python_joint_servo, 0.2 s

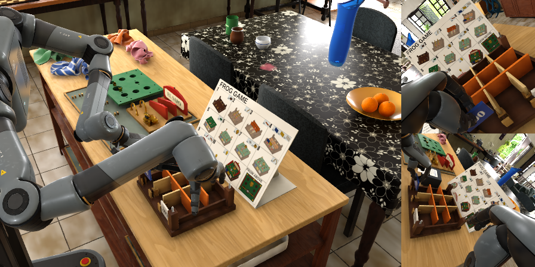R joints 14 61 6 94 91 -86 -47, 537 -427 283, -1 1 -100, 56 83 0, 96, tips 17 -13 122, 29 106 123, 6 107 125, -18 107 121. L joints 67 17 -98 105 27 -95 125, 439 -100 137, 5 2 -100, -97 -23 -5, 0, tips 17 -39 123, 24 -56 124, 6 -55 125, -13 -42 57. Torso joints 768. Base. Camera 326 -1125 983, 23 78 -58, 96 -29 -1
right.servo_j([0.246, 1.071, 0.099, 1.641, 1.584, -1.501, -0.815])
right.gripper.move(0.096)
right.move_thumb(0.017, -0.013, 0.122)
right.move_index(0.029, 0.106, 0.123)
right.move_middle(0.006, 0.107, 0.125)
right.move_ring(-0.018, 0.107, 0.121)
left.servo_j([1.171, 0.305, -1.718, 1.841, 0.478, -1.656, 2.184])
left.gripper.move(0.000)
left.move_thumb(0.017, -0.039, 0.123)
left.move_index(0.024, -0.056, 0.124)
left.move_middle(0.006, -0.055, 0.125)
left.move_ring(-0.013, -0.042, 0.057)
torso.move(0.768)
base.move(0.000, 0.000, 0.000)

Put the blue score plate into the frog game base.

right.move_index(0.029, 0.106, 0.124)
left.servo_j([1.150, 0.282, -1.758, 1.789, 0.451, -1.613, 2.204])
left.move_thumb(0.019, -0.057, 0.116)
left.move_index(0.023, -0.046, 0.120)
left.move_middle(0.006, -0.045, 0.120)
